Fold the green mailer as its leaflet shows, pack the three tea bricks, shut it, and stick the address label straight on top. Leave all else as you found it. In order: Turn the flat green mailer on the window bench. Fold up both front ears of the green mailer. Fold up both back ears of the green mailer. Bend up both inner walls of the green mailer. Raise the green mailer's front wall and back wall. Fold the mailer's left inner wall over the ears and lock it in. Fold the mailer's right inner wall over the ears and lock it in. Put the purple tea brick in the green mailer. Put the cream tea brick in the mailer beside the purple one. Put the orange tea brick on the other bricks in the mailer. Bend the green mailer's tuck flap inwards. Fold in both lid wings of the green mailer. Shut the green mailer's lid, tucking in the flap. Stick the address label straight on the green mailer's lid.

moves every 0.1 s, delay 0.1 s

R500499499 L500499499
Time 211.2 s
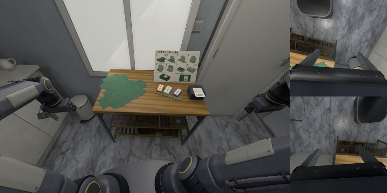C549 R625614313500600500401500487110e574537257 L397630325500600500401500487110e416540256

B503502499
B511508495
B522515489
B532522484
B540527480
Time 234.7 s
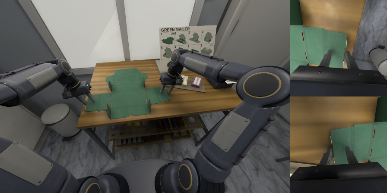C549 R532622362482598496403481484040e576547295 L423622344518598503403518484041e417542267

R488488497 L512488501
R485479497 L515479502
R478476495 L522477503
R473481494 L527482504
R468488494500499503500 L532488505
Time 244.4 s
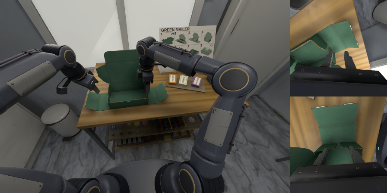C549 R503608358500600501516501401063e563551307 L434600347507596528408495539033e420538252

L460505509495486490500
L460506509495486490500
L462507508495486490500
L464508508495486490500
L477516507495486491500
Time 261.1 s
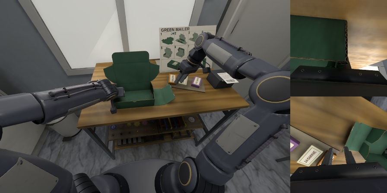C549 R551605368471596502415475453033e580547289 L460620359495577563400501491014e433536260

R500518503498517504500
R495522501498517504500
R491525499498518504500
R490523499499516504500
R494514499499509502500
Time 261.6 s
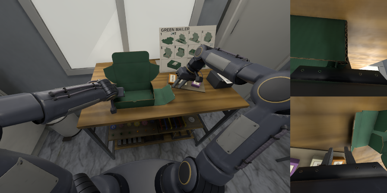C549 R549616369465593509407467484033e581547288 L460620359495577563400501491014e433536261

hold
hold
R499499500500500500500
hold
R496500499
R476502496500500504500
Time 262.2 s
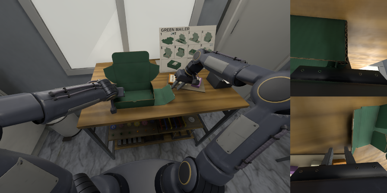C549 R548618369465593510407466489033e581547288 L460620359495577563400501491014e433536261

R458502493500501508500
R465497494500501513500
R478496495499500517522e510505500
R483494497499500519500
R489492498500501518500
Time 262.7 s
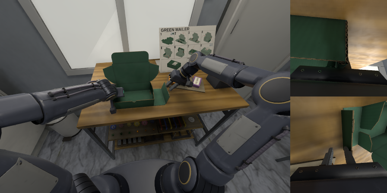C549 R535617368448585510414449491033e582547288 L459620359495577563400501491015e433536260

R490493498500501518500
R489495498500501519500
R487496498499502519500
R485494498500502518500
R483492498502505513500
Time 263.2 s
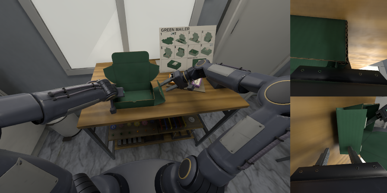C549 R529614367423563512437423493054e588550288 L459620359495577563400501491015e433536260

R481491497505508507500
R477490496507510501500
R475489495508511495500
R474490495509510489500
R477492496508508486488
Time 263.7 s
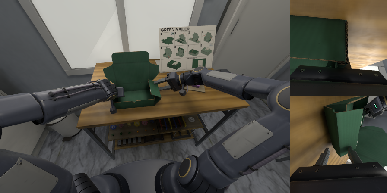C549 R518609366420553529444418494054e586546280 L459620359495577563400501491015e433536260

R482496497508506483500
R489500498507504482500
R494503499506503482500
R497504499506503484500
R498503500504502490500
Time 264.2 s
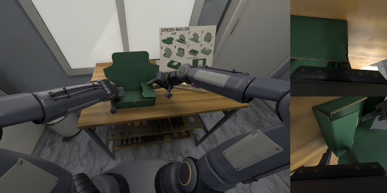C549 R510608365442568545421439491043e578540274 L459620359495577563400501491014e433536261

R500501500501501496500
hold
hold
R499504500503501492500
R498508499506502485500
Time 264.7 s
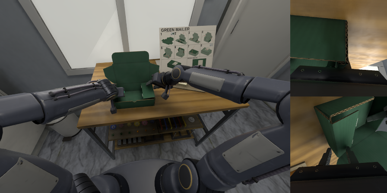C549 R510608364450571549416447491043e577540273 L459620359495577563400501490015e433536261

R497509499507502482500
R498509499507502481500
R498509499507502482500
R498509500507501482500
R499509500508501481500
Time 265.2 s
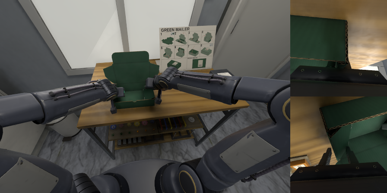C549 R508612364474577559403476489042e572538275 L460620359495577563400501490015e433536261

R501509500508501483471
R505510500504500490500
R510511501500500496500
R509509501
R504507500
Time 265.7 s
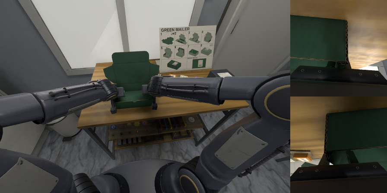C549 R510617364492575566401500489043e567538280 L460620359495577563400501490015e433536261

R503506501500501500477
R502505501500500500500
hold
hold
R500505501501499497500
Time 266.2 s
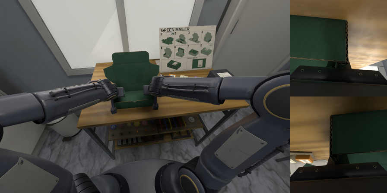C549 R511619364493576565401500489010e567538280 L460620359494577563400501490014e433536261

R503508501502500490500
R503511501502500491500
R500514500500500499500
R499516500499501504500
R498517500499501506500
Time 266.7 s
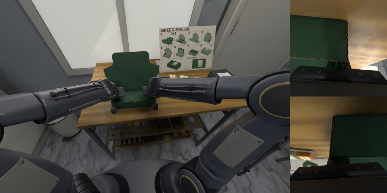C549 R512619365497575566401507488012e566538281 L460620359494577563400501490014e433536261

R498516501500500504511 L498506502503499501508
R498514501
hold
hold
R499513502
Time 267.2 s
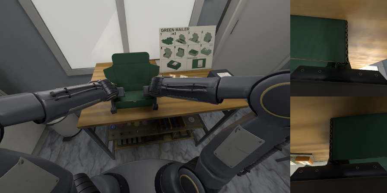C549 R511620364494577563401501489016e566539281 L459620359494577563401501490020e433536261

hold
hold
hold
hold
R500503503 L498505502
R500491501503501500540
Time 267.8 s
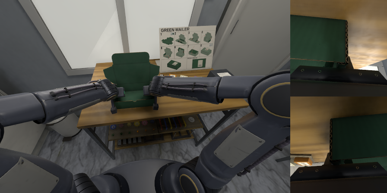C549 R511620364492578562401500488022e567539281 L460620359494577563401501490022e433536261

R503473496499501499540 L498504502
R506457488492501498540
R514457485488502499540
R522465487487504500540
R535476493489507501500 L498505502
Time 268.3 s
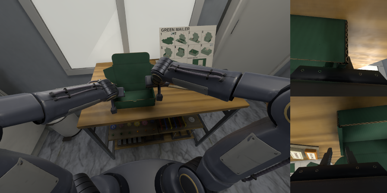C549 R516604359495586551400500491045e570538274 L460620359494577564401501490022e433536261

R546486499490509502500
R551492505491510502500
R550494509491511502500
R548497514490511502500
R546500520491510501500
